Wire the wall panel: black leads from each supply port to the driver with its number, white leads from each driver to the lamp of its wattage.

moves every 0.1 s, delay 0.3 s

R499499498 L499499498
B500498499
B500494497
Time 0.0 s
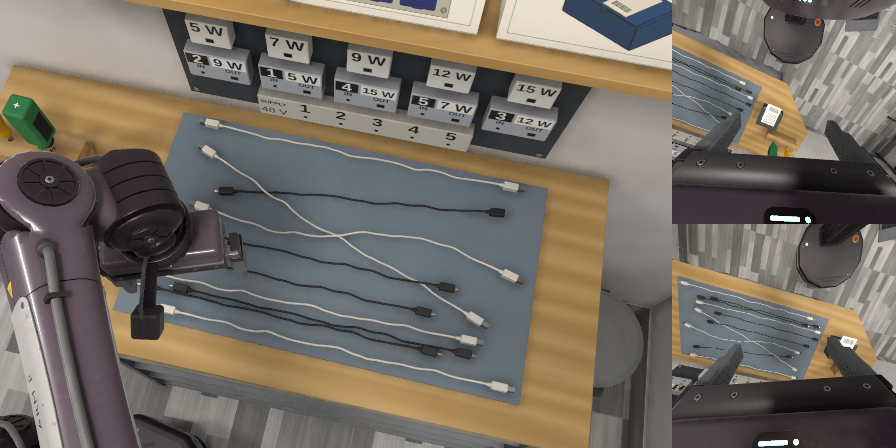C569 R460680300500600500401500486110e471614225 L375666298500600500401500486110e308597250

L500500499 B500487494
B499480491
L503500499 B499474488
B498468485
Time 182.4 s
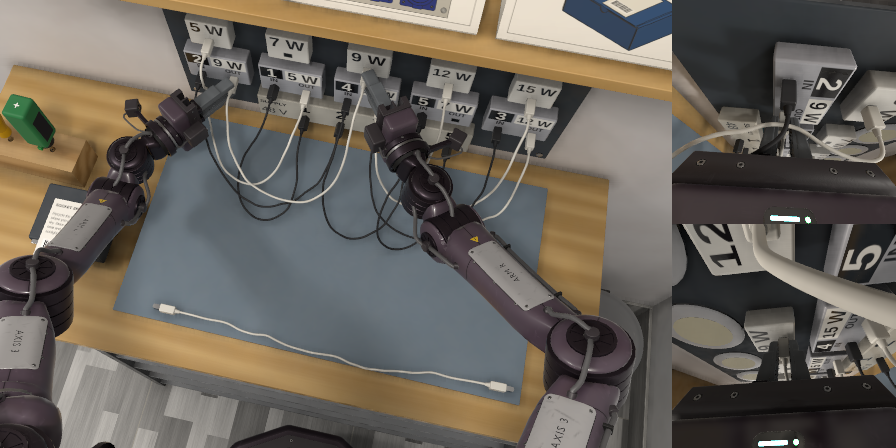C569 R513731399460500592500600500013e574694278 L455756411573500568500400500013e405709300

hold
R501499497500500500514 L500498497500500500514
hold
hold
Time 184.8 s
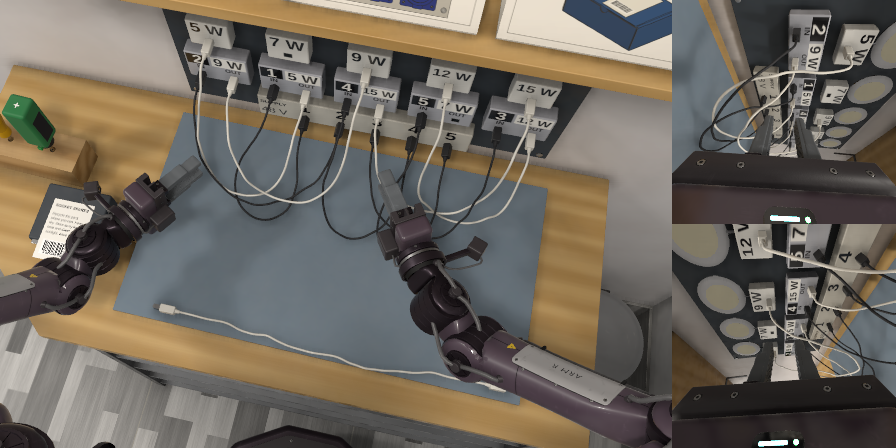C569 R522738353470516594511599487027e600688252 L442760369565515575515401506027e366689282

R526521468489509490500 L492509477495492515500
R526520468489509489500 L492509478495492515500
R525520468488510489500 L492509478495492515500
R525520469488510489500 L492509478495492515500
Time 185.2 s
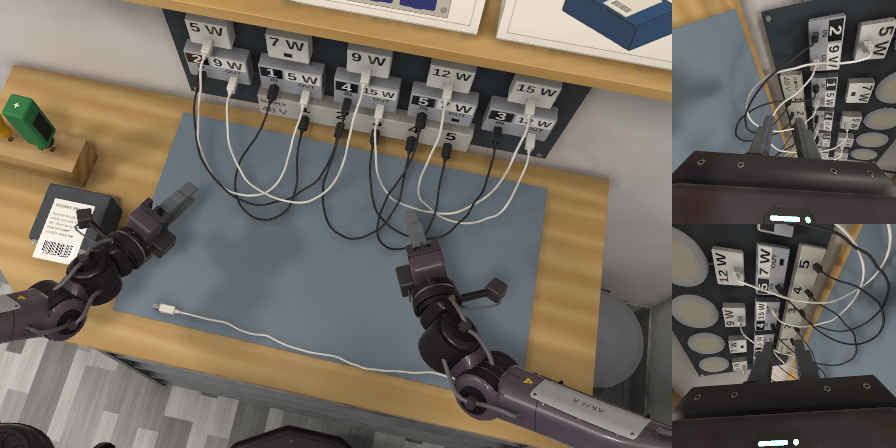C569 R534747340487536592524591467027e604685245 L439764360550534580536408517027e361684277

R524519472488509489500 L492509479495492515500
R523518474488509489500 L493509480495491515500
R520517475489509490500 L495508482495491515500e506505509
R519517476489509490500 L495508484495492514500
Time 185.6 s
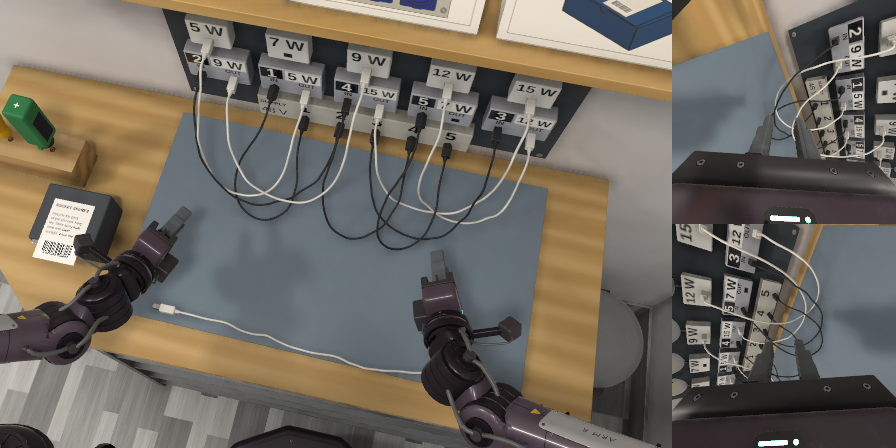C569 R546756326508553585533579448027e606684239 L435768350530550581553420530027e360683275

R519517476488509489500 L494507484495492514500
R519516476488510489500 L493508483495492515500
R519515476489510489500 L494507483496492515500
R518515476489509489500 L494507483495491515500
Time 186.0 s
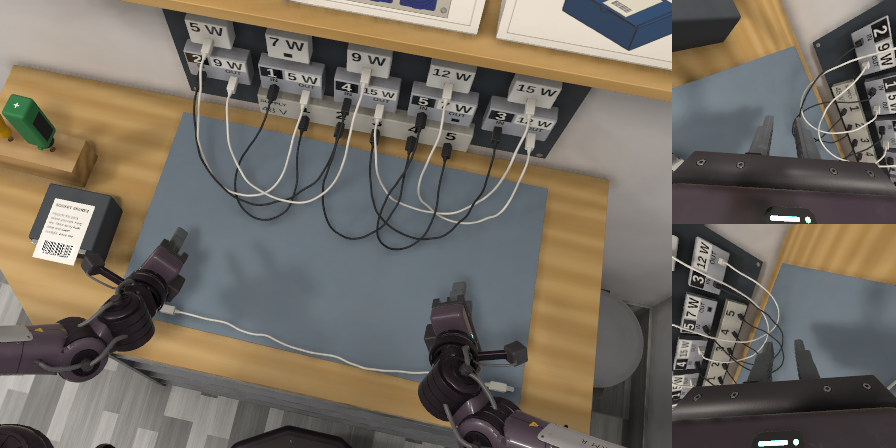C569 R555764316528563572536562431027e605686239 L433772343507561579564437543027e363686279

R518515476488509489500 L494507483495491515500
R519515476488509490535 L495507482495492515535
R518515475488509490500 L495506482495492515500
R517515475488509489500 L494507482495491515500
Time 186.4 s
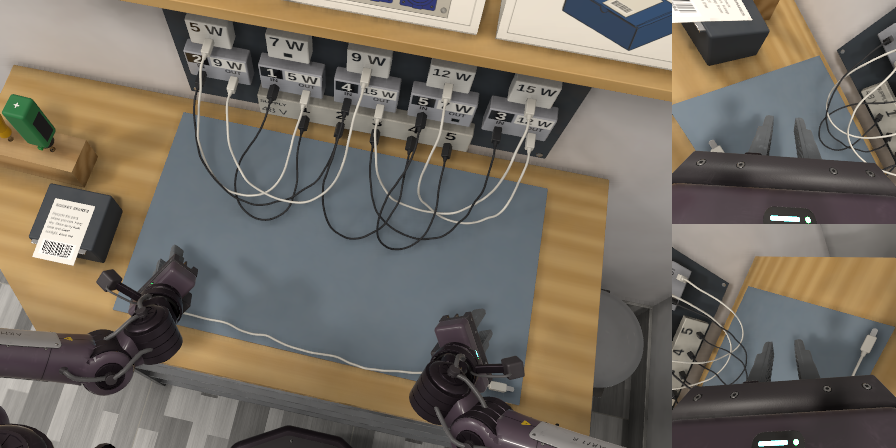C569 R564771306549568555534543416027e604691239 L430776335483566573570456556027e370692286

R512515477489509489500 L494509482496491515500
R507515478489509490500 L494511481496492514500
R502516480489509490500 L494513482495492513500
R499515482491508491500 L495514482495493512500
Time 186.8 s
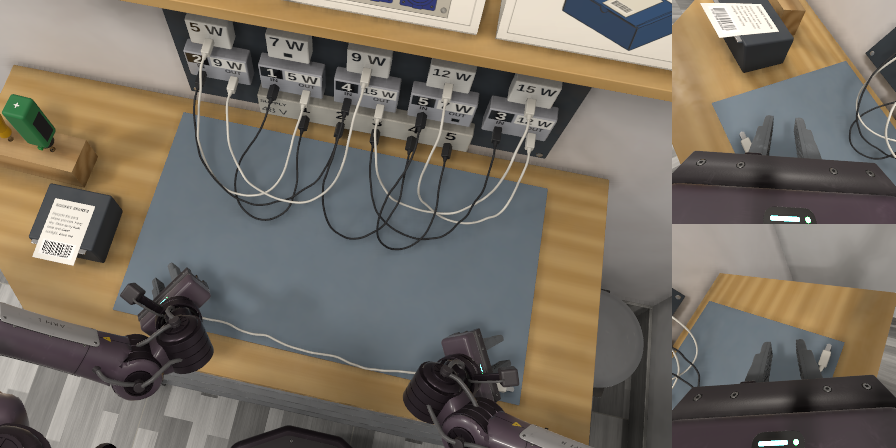C569 R572778296567566534527521406045e601698239 L428779328459565564570477568028e382696296

R497511486493506493500 L497512486497495510500e512519495
R498507491495504496500 L498508491498496507500e508514495
R499504495498502498500 L499504494
R499501498
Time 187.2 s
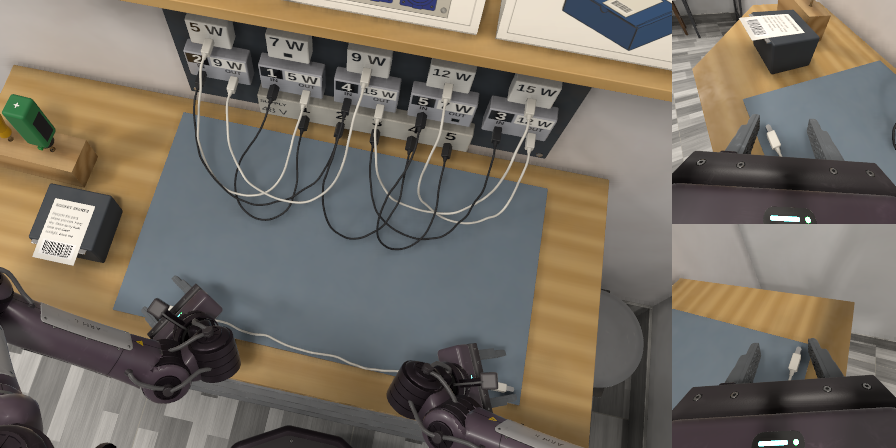C569 R573785288579559516517504401062e594707241 L426785320441559554565496576062e389704296

R499500499500500500500
R500499499
R500499499
hold
